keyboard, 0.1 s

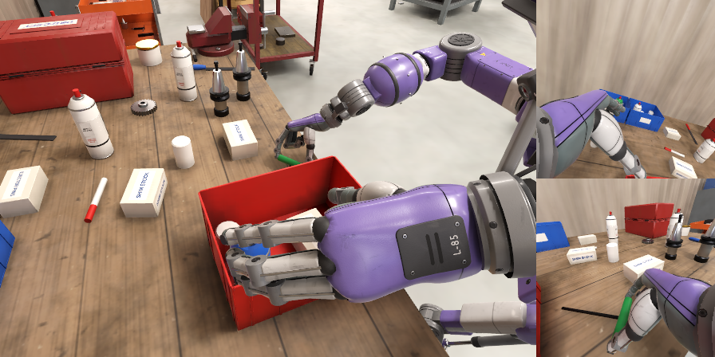R 57 559 680, -31 82 -48, -84 0 55, 55, tips 15 -5 124, 15 84 126, 6 45 63, -10 43 56. L 21 226 193, -53 58 61, 80 13 58, 96, tips 15 12 123, 21 -106 124, 4 -106 125, -13 -107 122. Camera 601, 0 68 73, 100 0 0

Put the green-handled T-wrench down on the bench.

R> f7 w1 x15
